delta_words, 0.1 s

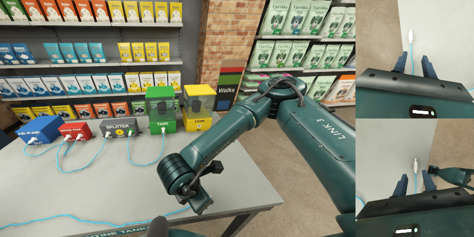R 71 417 177, 36 91 20, 51 -2 -86, 38. L -695 403 87, -42 91 7, 17 1 99, 38. Base. Camera 495, 0 56 83, 100 0 0

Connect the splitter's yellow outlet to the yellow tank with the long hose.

R right 5 down 10 near 5 tipaway 1 cw 6 L left 30 down 16 near 11 ccw 9 tipleft 1 B500500500
